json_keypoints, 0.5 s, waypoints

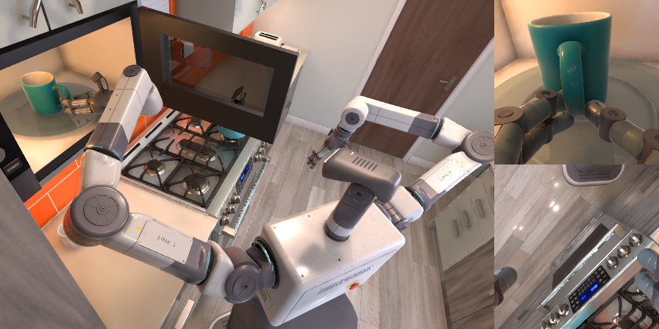R 325 -261 437, 6 10 -99, 1 100 10, 104, tips 0 -61 146, 12 60 147, -12 60 147. L 600 557 642, 46 86 -22, 86 -49 -13, 6, tips 0 15 144, 12 -6 146, -12 -9 146. Camera -227 451 1166, 60 -39 -70, -41 -90 15
{"right": {"points": [317.5, -273.0, 555.8, 324.1, -322.7, 430.4, 325.4, -199.8, 442.7], "thumb": [0.0, -61.1, 145.8], "index": [11.5, 59.6, 147.0], "middle": [-11.5, 59.6, 147.0]}, "left": {"points": [545.2, 453.8, 668.4, 611.0, 551.1, 640.5, 588.8, 563.6, 643.9], "thumb": [0.0, 15.0, 144.4], "index": [11.5, -6.2, 146.1], "middle": [-11.5, -9.5, 146.0]}}

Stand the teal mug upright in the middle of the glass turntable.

{"right": {"points": [321.2, -305.0, 564.5, 353.3, -305.2, 440.0, 348.3, -218.9, 473.0], "thumb": [0.0, -48.4, 145.8], "index": [11.5, 38.6, 146.9], "middle": [-11.5, 38.6, 146.9]}, "left": {"points": [544.7, 451.9, 668.1, 627.4, 539.7, 637.9, 571.4, 571.4, 646.6], "thumb": [0.0, 30.6, 145.5], "index": [11.5, -32.6, 145.5], "middle": [-11.5, -28.2, 146.0]}}
